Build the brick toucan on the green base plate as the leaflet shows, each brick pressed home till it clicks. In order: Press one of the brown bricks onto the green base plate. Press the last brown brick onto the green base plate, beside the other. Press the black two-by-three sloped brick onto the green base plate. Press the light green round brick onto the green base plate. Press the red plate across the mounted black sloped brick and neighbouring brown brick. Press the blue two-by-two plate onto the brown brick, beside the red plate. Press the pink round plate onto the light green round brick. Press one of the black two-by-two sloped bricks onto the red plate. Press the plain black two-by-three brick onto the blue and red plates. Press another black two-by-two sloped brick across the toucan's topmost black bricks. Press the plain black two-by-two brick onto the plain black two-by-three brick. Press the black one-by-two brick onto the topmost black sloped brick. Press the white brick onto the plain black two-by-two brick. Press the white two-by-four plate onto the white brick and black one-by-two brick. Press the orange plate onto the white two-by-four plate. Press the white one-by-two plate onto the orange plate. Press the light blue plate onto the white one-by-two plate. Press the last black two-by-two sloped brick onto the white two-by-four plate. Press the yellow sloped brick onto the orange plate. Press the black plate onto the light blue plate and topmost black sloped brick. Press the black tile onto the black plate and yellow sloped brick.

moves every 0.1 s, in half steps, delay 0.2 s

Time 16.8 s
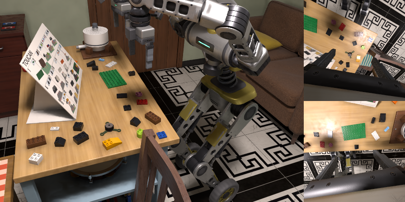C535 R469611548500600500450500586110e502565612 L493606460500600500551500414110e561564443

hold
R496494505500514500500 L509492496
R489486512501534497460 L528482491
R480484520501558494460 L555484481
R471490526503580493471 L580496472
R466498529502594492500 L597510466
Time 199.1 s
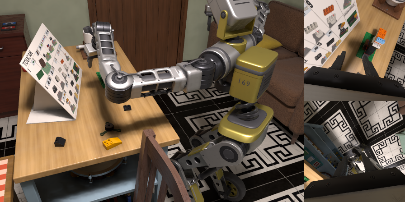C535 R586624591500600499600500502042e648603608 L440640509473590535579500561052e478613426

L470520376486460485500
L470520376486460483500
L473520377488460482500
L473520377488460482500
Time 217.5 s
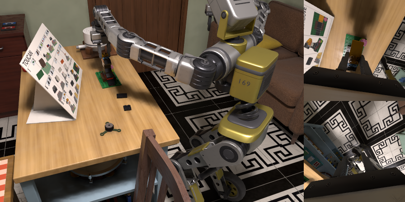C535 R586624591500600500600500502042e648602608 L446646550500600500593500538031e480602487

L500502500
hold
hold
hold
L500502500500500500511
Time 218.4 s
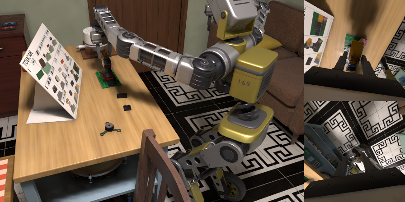C535 R586624591500600500600500502042e648602608 L446646550500600500593500538042e480602487

L500472500
L502452496500500500510
L515456471500502500500
L527476442
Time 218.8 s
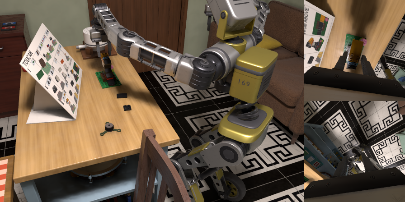C535 R586624591500600500600500502042e648602608 L446642550500600500593500538042e480601488

L533494419500504500500
L543514405
L548530395499506498500
L550538389499508498500
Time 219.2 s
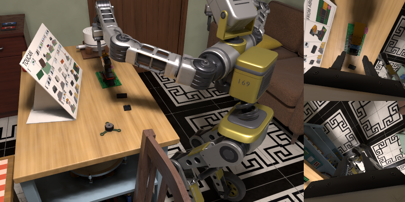C535 R586624591500600499600500502042e648602608 L453639534499600500594501535052e474600466

L551540388499508498500
L551542388499506498500
L551544388499506498500
L550544389499508498500
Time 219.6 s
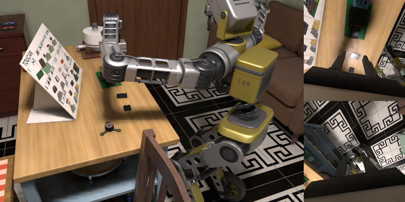C535 R586624591500600499600500502042e648602608 L463646513499600500595501531052e473604446

L548546395499508498500
L545550404
L537550421499504498500
L522544450
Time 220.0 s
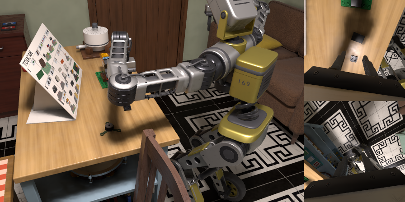C535 R586624591500600499600500502042e648602608 L473655490499600500597501526052e480610422

L513534475
L505518490
hold
hold
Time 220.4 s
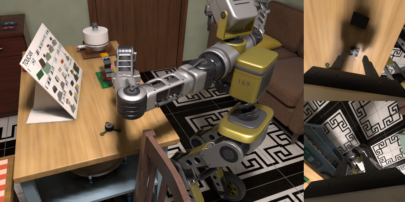C535 R586624591500600499600500502042e648602608 L478664480500600500597500524052e488614409

L500518500500504500500
L499536498500508500500
L499540498
L500530500
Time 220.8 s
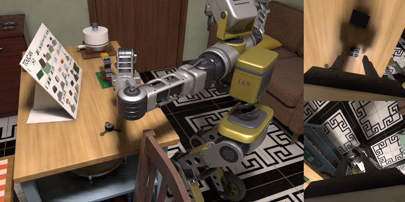C535 R586624591500600500600500502042e648602608 L478668480500600500598500522052e488614409

L500516500
hold
hold
L500500500500500500467
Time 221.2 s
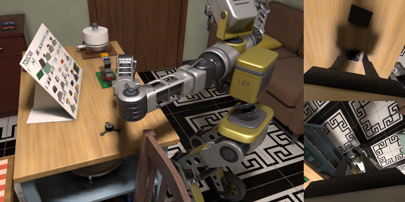C535 R586624591500600500600500502042e648602608 L478672480500600500598500521052e488615409

hold
hold
hold
hold
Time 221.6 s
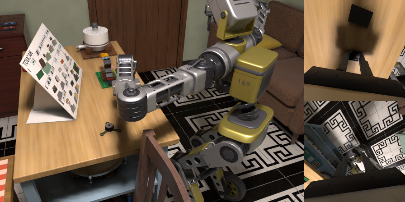C535 R586624591500600500600500502042e648602608 L478672480500600500598500521031e488615409

hold
L499474503
L499446506
L492420517500498500500e488480518
L485406531500496500500e475474535
L474408555500494500500e460470564
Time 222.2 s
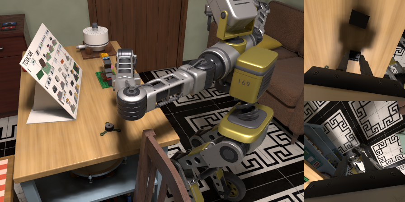C535 R586624591500600500600500502042e648602608 L477662482500600500598500521031e487613410

L465422578500492500500e453470585
L457440595500492500500e454468601
L453456604500492500500e463468608
L451468608500492500500
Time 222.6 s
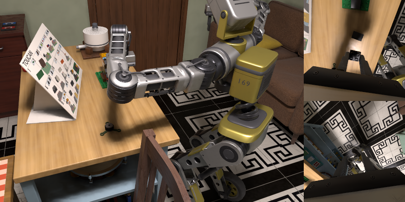C535 R586624591500600500600500502042e648602608 L471645495500600500597500526031e480608422

L449474609501490502500
L448478610501492502500
L449482609501492502500
L452490603501494502500
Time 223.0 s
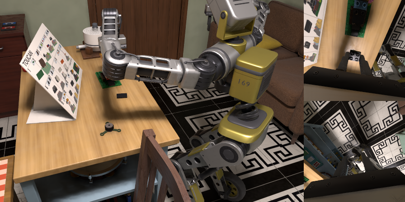C535 R586624591500600500600500502042e648602608 L459637521501600500594499533031e473601453

L456500590502496503500
L468514564502496503500
L481522536499498503500
L488518515
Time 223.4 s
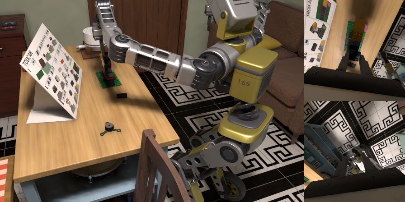C535 R586624591500600500600500502042e648602608 L451636539501600500593499536031e475599471

hold
hold
hold
hold
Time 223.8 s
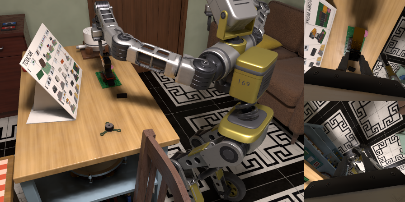C535 R586624591500600500600500502042e648602608 L449639542500600500593500537031e477600477

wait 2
L502508499511498517500
L503516498520498530500
L504514495514500522500
L502508499
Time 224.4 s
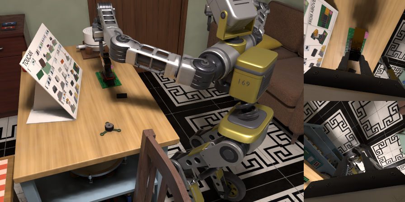C535 R586624591500600499600500502042e648602608 L450641542488599507592509538031e474601470

L498506501
L494502499
L494500502
L496500505
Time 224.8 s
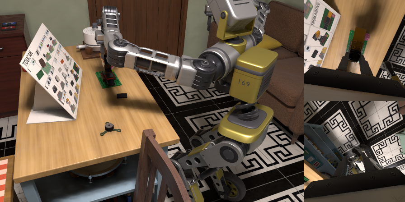C535 R586624591500600499600500502042e648602608 L449642542485598509592511538031e474602468

L498502504496500493500
L500504500491500487500
L500504500490500480500
L500508500489500479500
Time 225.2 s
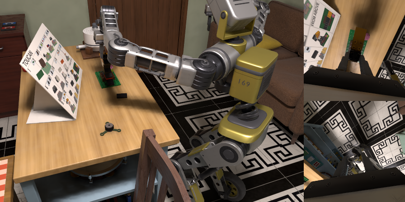C535 R586624591500600500600500502042e648602608 L449642542489599507592508538031e474602470

L502520499491500487500
L501530497494500494500
L501528497
L501524497
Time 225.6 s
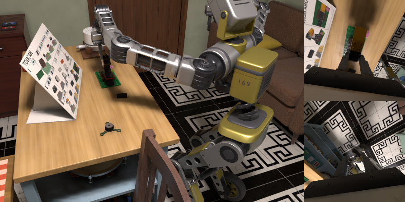C535 R586624591500600500600500502042e648602608 L449643542500600500593500537031e476602477

L502514499
L502504499499500498500
L502500499500500500500
hold
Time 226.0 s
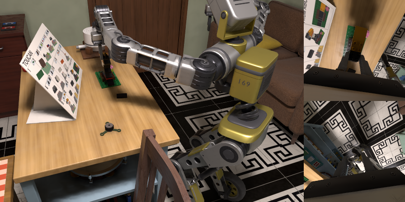C535 R586624591500600499600500502042e648603608 L449643542500600500593500537031e476602477

hold
hold
L500500500500500500511
hold
hold
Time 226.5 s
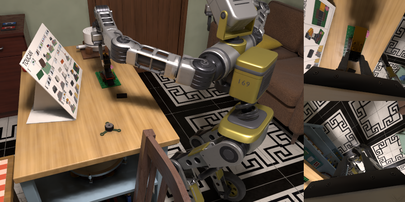C535 R586624591500600500600500502042e648602608 L449643542500600500593500537032e476602477

hold
L499488498500498500500
L501466497
L514466477500484500510
L533498441500460500500
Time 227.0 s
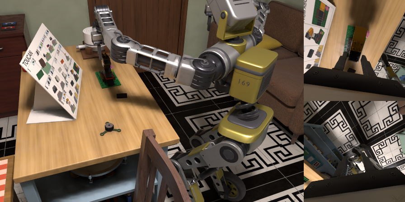C535 R586624591500600500600500502042e648602608 L449643542500600500593500538042e476602477

L544528414500434500500
L550548408500414500500e485520386
L551556410500404500500e495522389
L551562410501400497500e504526395
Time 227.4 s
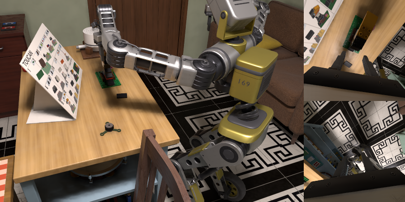C535 R586624591500600499600500502042e648602608 L455641531500600500579500562052e473602463

L547564415501408497500e510528405
L542564425499424498500e514526422
L531556444499444498500
L519546466499466498500
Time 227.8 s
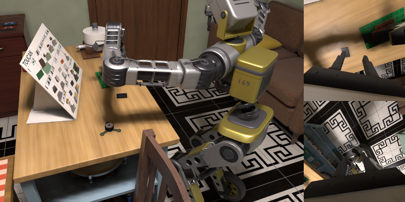C535 R586624591500600499600500502042e648602608 L467655510500600501513499599052e474608436

L509530485500482500500
hold
hold
hold
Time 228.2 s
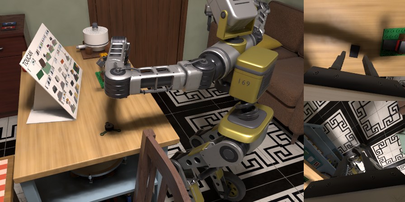C535 R586624591500600499600500502042e648602608 L470664503500600500490499599052e476611431

hold
L498518501500498500500
L499538503500496500500
L499540503
L500530500500498500500
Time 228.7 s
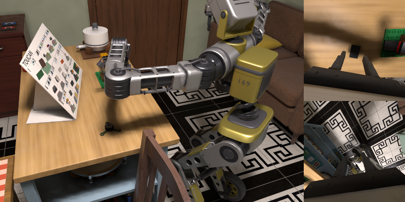C535 R586624591500600500600500502042e648602608 L470665503500600500489500599052e476611431

L500516500
L500506500
hold
L500500500500500500467
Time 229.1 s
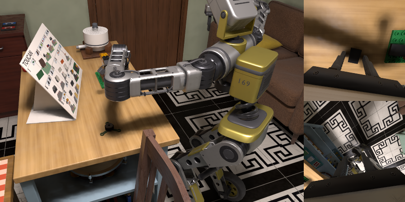C535 R586624591500600500600500502042e648602608 L470672504500600500487500599052e476614432

hold
hold
hold
hold
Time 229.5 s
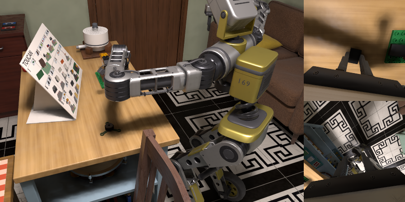C535 R586624591500600500600500502042e648602608 L470672504500600500487500599031e476614432

hold
L500476500500502500500
L499448503500508500500
L495422510500524500500
L486408523500540500500
L477406541497558499500e489462550
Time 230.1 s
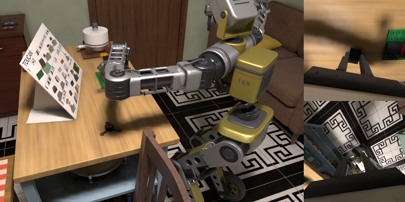C535 R586624591500600500600500502042e648602608 L470667504500600500489500599031e476612432

L468412561498570501500e489456574
L459424577500578500500
L451440586500582500500
L448454593500582500500
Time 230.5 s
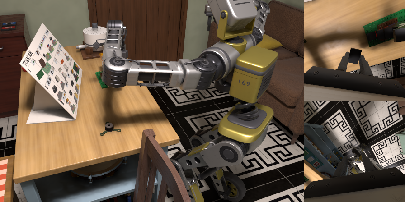C535 R586624591500600500600500502042e648602608 L465647513500600500530500595031e474604442

L448466596501576502500
L450484592501564502500
L456504579501550502500
L471522550501532502500
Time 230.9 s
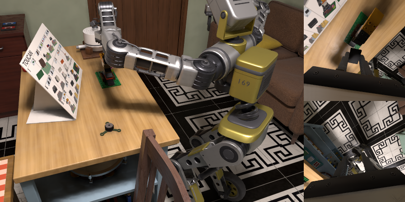C535 R586624591500600500600500502042e648602608 L455636532501600499578500562031e474599466

L485530524501518502500
L493522507501508502500
hold
hold
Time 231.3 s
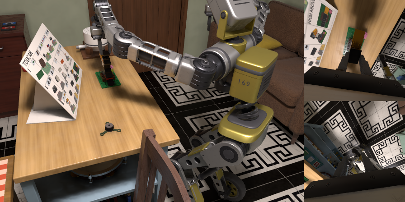C535 R586624591500600500600500502042e648602608 L448638544501600500592500539031e478599481

L500502500
L500502500500500500500
hold
hold
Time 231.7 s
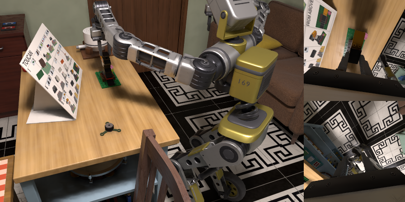C535 R586624591500600500600500502042e648602608 L448640544500600500592500538031e478600480

L499498498511500517500
L501498497518500531500
L505500497514502522500
L503504501
L497504499
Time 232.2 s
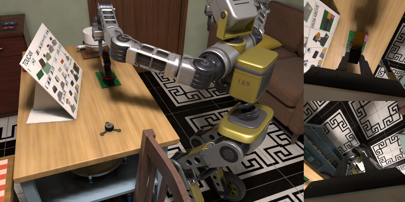C535 R586624591500600499600500502042e648602608 L448639544488599507592509538031e475600473

L494502499
L494500502
L496500505
L498502504496500493500
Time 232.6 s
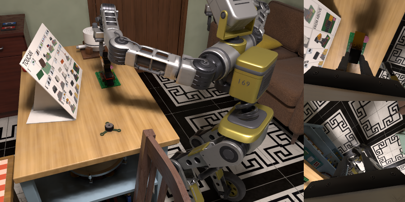C535 R586624591500600500600500502042e648602608 L448640544486599509592510538031e475601471

L501504502491500487500
L501506502488500482500
L500510500488500482500
L501524497491500487500
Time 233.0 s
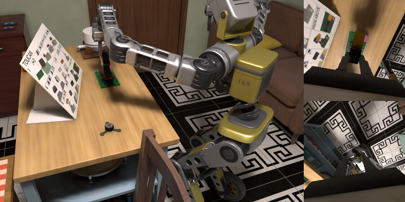C535 R586624591500600500600500502042e648602608 L447640544491599506592506537031e476601475

L502536496494498494500
L502536496
L501530497
L499512498499500498500
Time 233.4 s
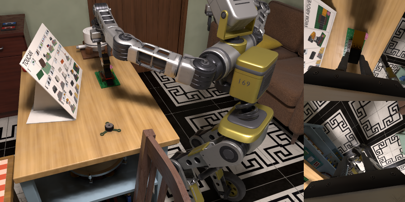C535 R586624591500600500600500502042e648602608 L447642544500600500593500537032e477601480

L500498500
L500494500
hold
hold
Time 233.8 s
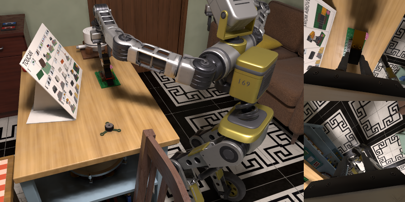C535 R586624591500600499600500502042e648602608 L447643544500600499593500538031e477601481

hold
L500498500500500500511
hold
hold
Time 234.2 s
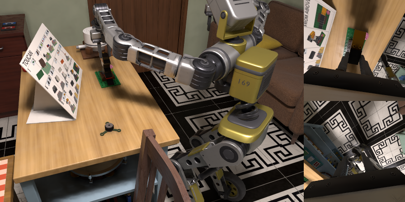C535 R586624591500600500600500502042e648602608 L447642544500600499593500538036e477601481

hold
L498498501
L500476500
L503450498500500500518
L517428486
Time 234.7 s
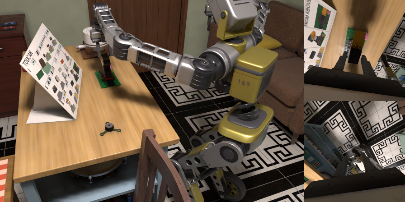C535 R586624591500600500600500502042e648602608 L447641544500600499593500538042e478601481

L533414469
L545408456e503438446
L554410451e512422437
L556420450500500500500e519422438
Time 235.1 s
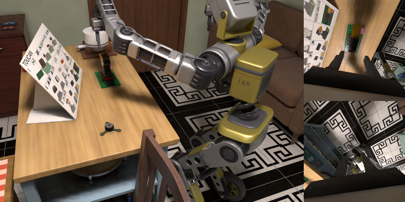C535 R586624591500600499600500502042e648602608 L452625540500600500593500537060e478594478

L549434454e523434444
L537458464e519452459
L525480476e510476472
L514494489
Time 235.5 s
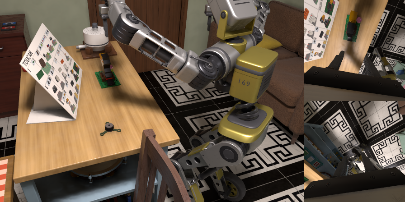C535 R586624591500600499600500502042e648602608 L463609530499600500593501537060e482578465

L505498497
hold
hold
hold
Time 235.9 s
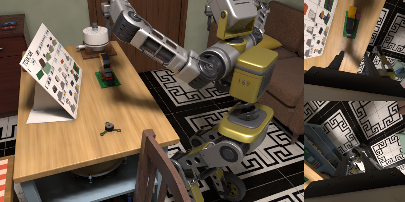C535 R586624591500600499600500502042e648602608 L466607527500600500593500537060e483575461

hold
hold
hold
hold
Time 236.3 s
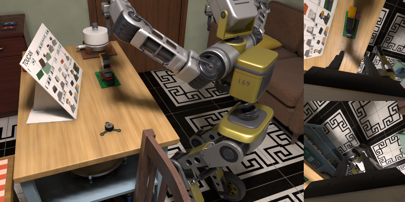C535 R586624591500600500600500502042e648602608 L466607527500600499593500537060e483575462

hold
hold
hold
hold
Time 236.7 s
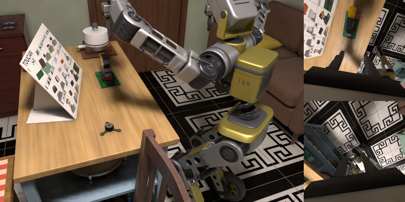C535 R586624591500600500600500502042e648602608 L466607527500600499593500537060e483575462

done
